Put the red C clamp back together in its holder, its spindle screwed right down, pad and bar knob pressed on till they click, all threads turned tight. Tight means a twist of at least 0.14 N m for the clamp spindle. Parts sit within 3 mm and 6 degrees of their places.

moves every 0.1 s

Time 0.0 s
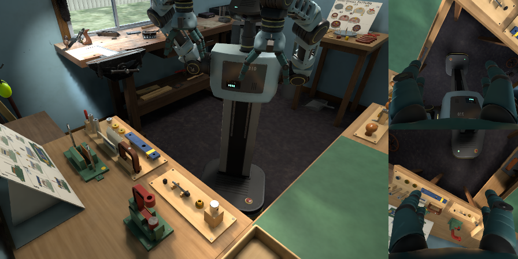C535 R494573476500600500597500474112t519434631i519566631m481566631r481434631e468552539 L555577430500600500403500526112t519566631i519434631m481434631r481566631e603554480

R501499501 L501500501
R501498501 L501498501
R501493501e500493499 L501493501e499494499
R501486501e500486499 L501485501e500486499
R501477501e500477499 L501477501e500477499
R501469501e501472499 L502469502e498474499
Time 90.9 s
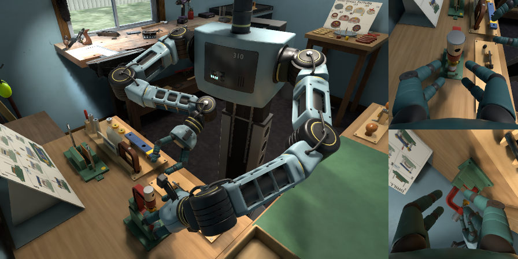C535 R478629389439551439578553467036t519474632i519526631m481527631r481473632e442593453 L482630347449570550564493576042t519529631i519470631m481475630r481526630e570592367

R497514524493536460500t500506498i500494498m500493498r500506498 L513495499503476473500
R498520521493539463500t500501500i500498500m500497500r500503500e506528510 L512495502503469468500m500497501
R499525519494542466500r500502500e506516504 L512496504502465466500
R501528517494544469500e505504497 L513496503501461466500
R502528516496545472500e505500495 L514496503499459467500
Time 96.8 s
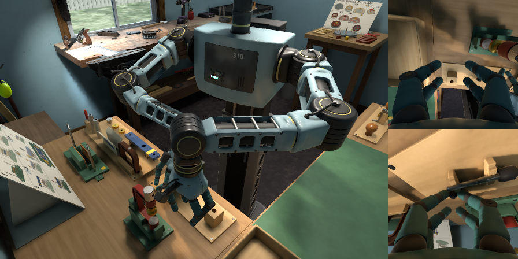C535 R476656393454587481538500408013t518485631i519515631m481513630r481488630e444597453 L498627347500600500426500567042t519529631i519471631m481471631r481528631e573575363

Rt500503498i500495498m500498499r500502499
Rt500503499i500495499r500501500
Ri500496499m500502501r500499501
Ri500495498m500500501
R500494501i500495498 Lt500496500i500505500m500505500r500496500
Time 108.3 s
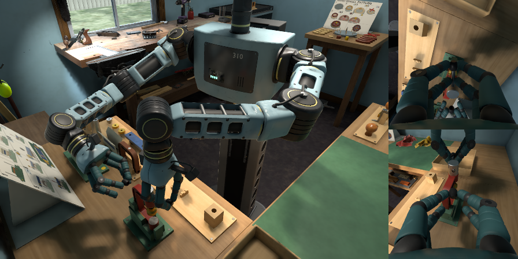C535 R453624366575550457451500413013t518486631i519515632m481528633r481474633e438600462 L483619349501600499453499412010t519514631i519487631m481491631r481509631e557573369

Rm500513500r500487500
Rm500512499r500488499
Rm500511499r500489499
Rm500511498r500489498 Li500518491
hold
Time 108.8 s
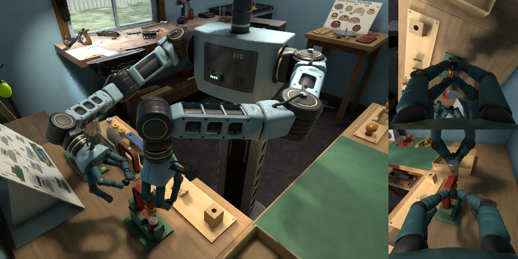C535 R453624366575550457451500413013t518486631i519515632m481544632r481458633e438600462 L483619349501600499453499412010t519514631i519487631m481491631r481509631e557573369

hold
Lm500498500r500502500
Lt500491497i500515493
Lm500498499r500502499
Lm500498499r500502499
Lm500498500r500502500
Lm500497500r500503500
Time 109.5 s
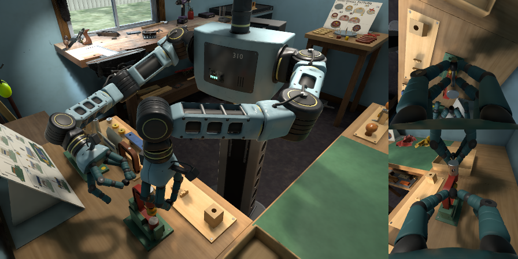C535 R453624366575550457451500413013t518486631i519515632m481548631r481453631e438600462 L483619349501600499453499412010t519514631i519488631m481487630r481513630e557573369

Lm500496500r500504500
hold
hold
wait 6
L499499503
L496499505
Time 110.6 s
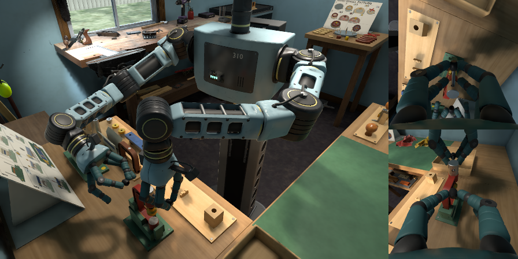C535 R453624366575550457451500413013t518486631i519515632m481548631r481453631e438600462 L483619349501600499453499412010t519514631i519488631m481484630r481516630e557573369

L492499507
L490499508
L489499508
L491499507
hold
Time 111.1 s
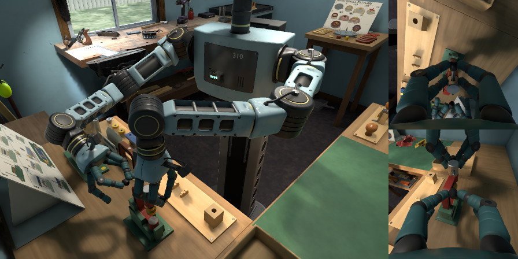C535 R453624366575550457451500413013t518486631i519515632m481548631r481453631e438600462 L479619351501600499453500412010t519514631i519488631m481483630r481517630e553573370

Lm500494501r500506501
hold
Lm500494501r500506501
Lm500495501r500505501
Lm500495500r500505500
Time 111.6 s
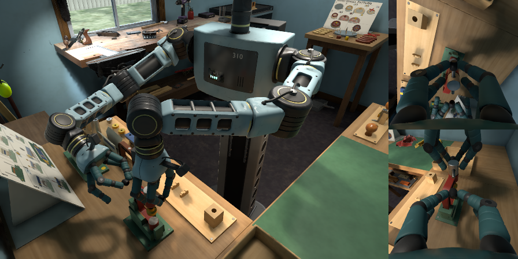C535 R453624366575550457451500413013t518486631i519515632m481548631r481453631e438600462 L478619352501600499453499412010t519514631i519488631m481476631r481524632e552573371

hold
hold
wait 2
R505498498500499500500 L501499501
R510497494
R514497492
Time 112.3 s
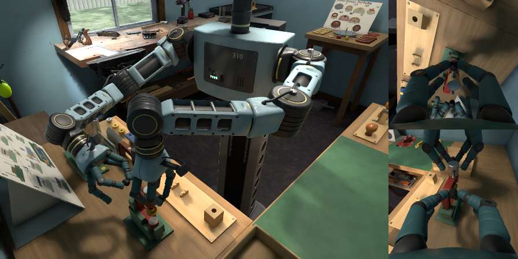C535 R454624365576550458451500413013t518486631i519515632m481548631r481453631e439599461 L478619352501600499453499412010t519514631i519488631m481473631r481527631e552573371

R516498492
R514499494
R511499496
R508499497
R506499498
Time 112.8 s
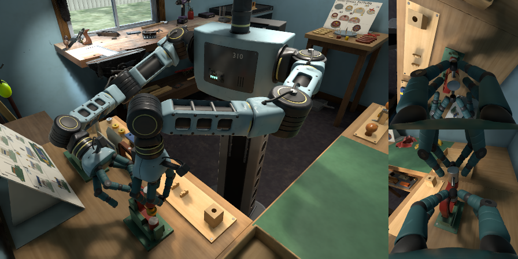C535 R459624362576550458452500412013t518486631i519515632m481548631r481453631e440599459 L478619352501600499453499412010t519514631i519488631m481473631r481527631e552572371

R506499499
R506499499
R506499499
R506499498
R506499498
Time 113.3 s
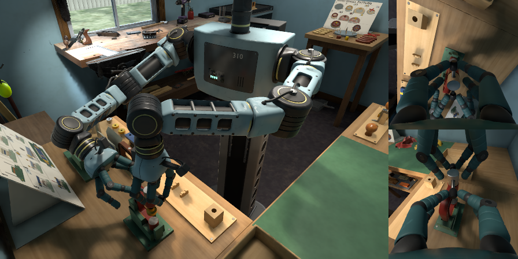C535 R460624361576550458452500412013t518486631i519515632m481548631r481453631e441600458 L478619352501600499453499412010t519514631i519488631m481473631r481527631e552572371

R506500498
R505500499
hold
hold
hold
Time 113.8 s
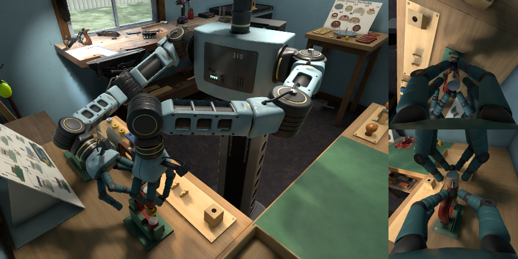C535 R462624360576550458452500412013t518486631i519515632m481548631r481453631e441600458 L478619352501600499453499412010t519514631i519488631m481473631r481527631e552572371

Rr500498500 Lt500493498i500511495m500497500r500503500
Rt500501500i500499500r500499500 Lt500498499i500504498m500499500r500501500
Rt500499500i500501500m500501500 Lt500501500i500499500
Rt500496500i500503500m500504500r500497500 Lt500503500i500497500m500498500r500502500
Rt500494500i500506500m500506500r500495500 Lt500505500i500495500m500495500r500505500
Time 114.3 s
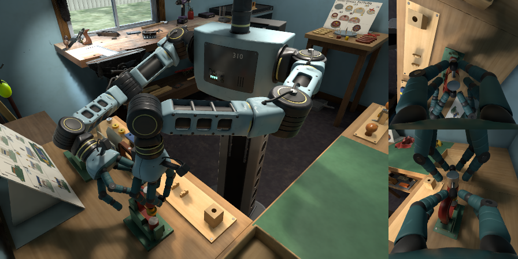C535 R462624360576550458452500412017t518483631i519517632m481550631r481451631e441600458 L478619352501600499453499412015t519516631i519485631m481471631r481529631e552572371

Rt500473499i500527499m500516500r500484500 Lt500522500i500477500m500485500r500515500
Rt500470500i500530499m500515500r500484500 Lt500530500i500468500m500474500r500526500
Rt500477499 Lt500536500i500461500m500470501r500529501
Rm500502499r500498499 Lt500527499i500469499m500475499r500525499
Rm500496500r500505500 Lt500516499i500481499m500486499r500514499
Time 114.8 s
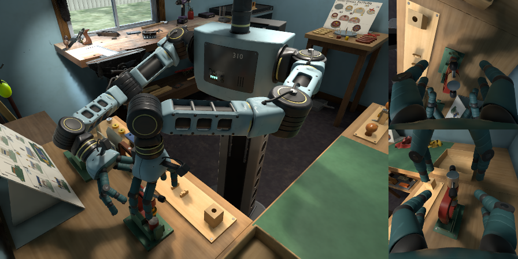C535 R462624360576550458452500412077t518453631i519546631m481565631r481437631e441600458 L478619352501600499453499412098t519558631i519443632m481438632r481562632e552572371

Rm500492500r500508500 Lm500497499r500503499
Rm500491500r500509500 Lr500499499
Rm500490499r500510499
Rm500490499r500509499
Rm500492500r500506500
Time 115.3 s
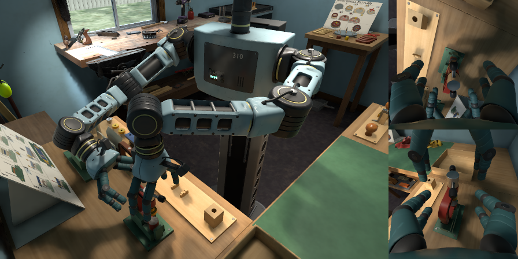C535 R462624360576550458452500412078t518453631i519547631m481552631r481449631e441600458 L478619352501600499453499412107t519562631i519438631m481438631r481562631e552572371

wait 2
Rr500501500
R501498502 L501498501
R496495505 L501491501500502500500
R489490509 L501484500500505500500
R479484515500500501500 L500482499500515500500
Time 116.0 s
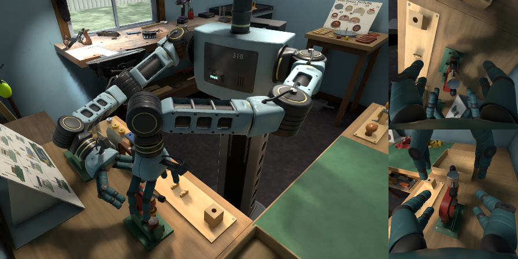C535 R461623361576550458452500412078t518453631i519547631m481548631r481453631e441600458 L478617352501600499452500412107t519562631i519438631m481438631r481562631e552572371

R472478521499499504500e484487514 L498485498500526500500
R474474529496499511500 L496491497500539500500
R480471536493499519500 L495496496500550500500
R490471543489498528500 L493498496500557500500
R499471548488496535500 L492498497500562500500
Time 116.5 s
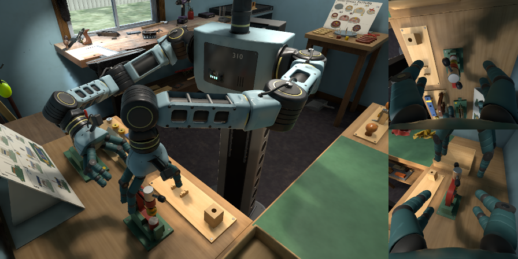C535 R452615370569557456452490413078t518453631i519547631m481548631r481453631e432596470 L477614350501600499420500440107t519562631i519438631m481438631r481562631e549569373

R505471551487495541500 L492498499500564500500
R508471553487494544500 L491499500500564500500
R509472553488493545500 L492500501500559501500
R509473551490493545500 L493501502500551501500
R508475546492493541500 L495506502500539501500
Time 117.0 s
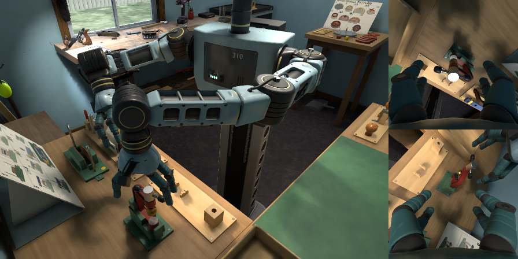C535 R452603391530579446478451416078t518453631i519547631m481548631r481453631e423589490 L473613350500600500403500524107t519562631i519438631m481438631r481562631e544568377

R507479539495494535500 L497512501499528501500
R506484530497495527500 L499516501499517501500
R504488521498496519500 L501517501
R503493512499498511500
L502506500500501500500
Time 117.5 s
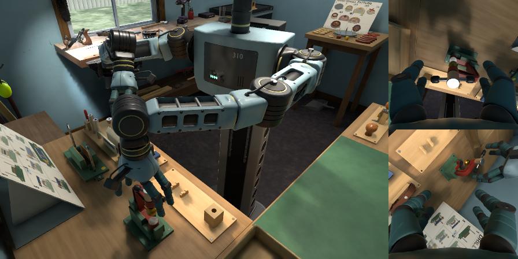C535 R453598402504582443502442418078t518453631i519547631m481548631r481453631e422583498 L471619350500600499412500548107t519562631i519438631m481438631r481562631e544570377

R502498503
L502501501
hold
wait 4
R502499500 L503499501
hold
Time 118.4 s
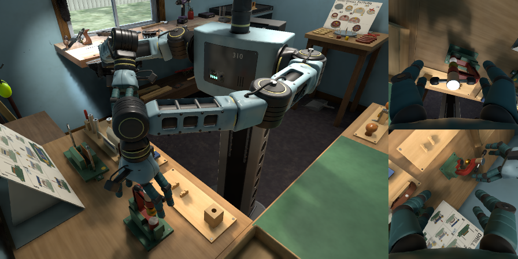C535 R453597403503582443503443418078t518453631i519547631m481548631r481453631e421583498 L471619350500600499412500548107t519562631i519438631m481438631r481562631e544571377

hold
hold
R502500500
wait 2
L501500500500499500500t500494500i500506500m500505500r500494500
L501500499501499500500t500488500i500512500m500511500r500488500
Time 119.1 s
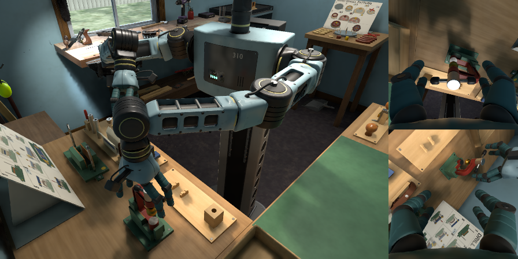C535 R453597403503582443503443418078t518453631i519547631m481548631r481453631e422583497 L471619350500600499412500548101t519558631i519441631m481440632r481559631e544571377

Lt500488500m500511500r500488500
Lt500489500i500511500m500511500r500488500
Lt500495500i500504500m500504500r500499500
Lt500497500i500504500m500498500r500501500
Lt500498500i500503500m500504501r500494501
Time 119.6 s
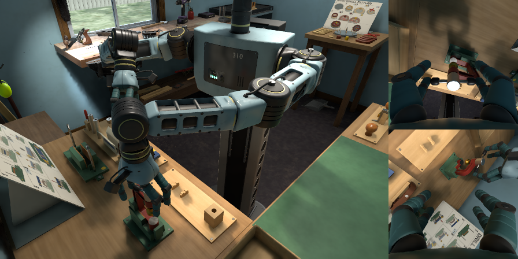C535 R453597403503582443503443418078t518453631i519547631m481548631r481453631e422583497 L471619350500600500412500547078t519546631i519452631m481447631r481553631e543570377

Lt500491500i500515500m500516501r500482501
Lt500482499i500527498m500530499r500469499
Lt500481498i500530496m500536498r500464497
Lt500508500i500491500m500508500r500494500
Lm500509500
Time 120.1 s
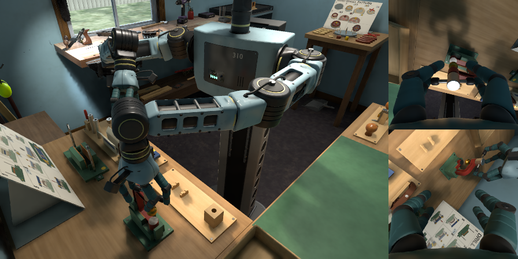C535 R453597403503582443503443418078t518453631i519547631m481548631r481453631e422583497 L471619350500600500412500547049t519536631i519471631m481449631r481550631e543570377

Lm500510499r500493499
Lm500511500r500491500
Lm500511500r500489500
Lm500512500r500488500
Lm500513500r500486500
Lm500514500r500485501
Lm500515500r500484501
Lm500516500r500483501
Lm500517500r500482501
Lm500518500r500481500
L502499501500501500500m500519500r500480500
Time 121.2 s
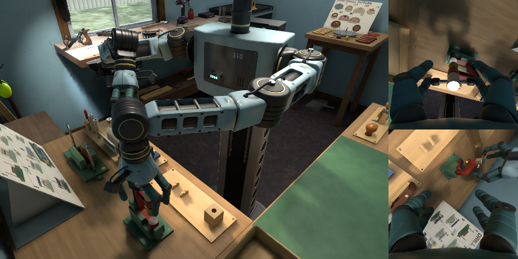C535 R453597403503582443503443418078t518453631i519547631m481548631r481453631e422583497 L471619350500600500412500547073t519545631i519456632m481450630r481551630e543570377

L501499501500507500500m500520500r500479500
L500499502500515500500m500521500r500478500
L499499503500523501500m500522500r500477500
L498499504500527501500m500523500r500476500
L499499504500527501500m500524500r500475500
